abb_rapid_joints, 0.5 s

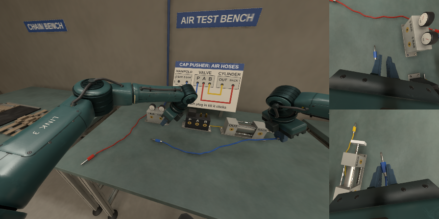R joints 112 54 -115 96 -106 94 -66, 509 -399 145, 14 -49 -86, -96 -27 0, 14. L joints 100 6 -104 70 80 -101 128, 556 88 123, 20 47 -86, 92 -39 0, 14. Torso joints 371. Base. Camera 118 14 472, 84 14 -52, 16 -99 0
T_ROB_R: MoveAbsJ [111.8,53.9,-114.7,96.5,-106.1,94.4,-66.1], vmax, fine, tool0;
T_ROB_R: g_MoveTo 14.4;
T_ROB_L: MoveAbsJ [99.6,6.0,-104.2,69.9,80.0,-100.5,128.2], vmax, fine, tool0;
T_ROB_L: g_MoveTo 14.3;
Set_torso [371.3];
Set_base [0.0,0.0,0.0];

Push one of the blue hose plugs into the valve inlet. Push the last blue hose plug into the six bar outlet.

T_ROB_R: g_MoveTo 0.2;
T_ROB_L: MoveAbsJ [94.4,9.7,-105.1,72.8,80.3,-102.2,142.6], vmax, fine, tool0;
T_ROB_L: g_MoveTo 28.3;
Set_base [-0.2,-0.1,0.0];
